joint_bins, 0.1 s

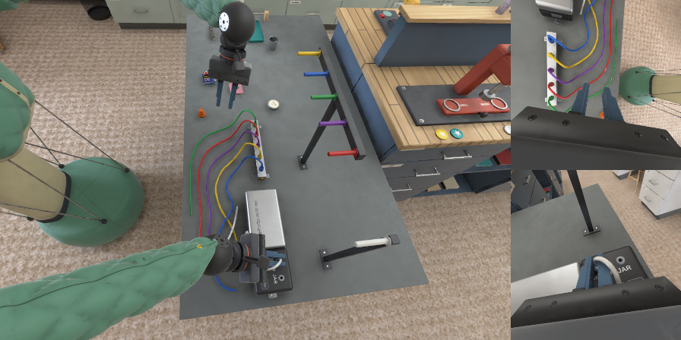R joints -47 133 7 99 12 -25 -52, 892 -604 84, 80 -17 -58, -21 -98 0, 8. L joints 93 16 -86 79 113 -83 140, 815 -150 217, -24 -33 -91, -95 26 16, 25. Torso joints 540. Camera 764 -639 742, 16 43 -89, 97 -21 8

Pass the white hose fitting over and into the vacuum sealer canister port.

128 128 128 128 128 128 128 0 128 128 128 129 128 128 128 58 128
